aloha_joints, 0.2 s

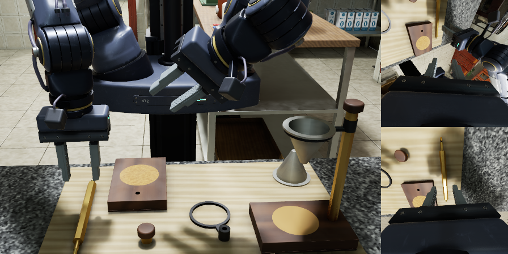R joints 1 46 6 88 -32 52 24, 531 -182 881, 0 0 -100, 1 -100 0, 40. L joints -5 57 13 59 18 83 8, 533 -27 1024, -38 -67 -64, 8 -71 70, 36. Torso joints 529. Base. Camera 1166 -36 1271, -90 7 -43, 7 100 1
[-0.081, 0.990, 0.228, 1.026, 0.316, 1.448, 0.141, 0.33, 0.011, 0.808, 0.106, 1.533, -0.555, 0.904, 0.423, 0.37, 0.529, 0.000, 0.000, 0.000]

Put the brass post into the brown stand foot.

[-0.082, 0.990, 0.228, 1.026, 0.316, 1.448, 0.140, 0.33, 0.014, 0.828, 0.098, 1.535, -0.563, 0.874, 0.427, 0.37, 0.529, 0.000, 0.000, 0.000]
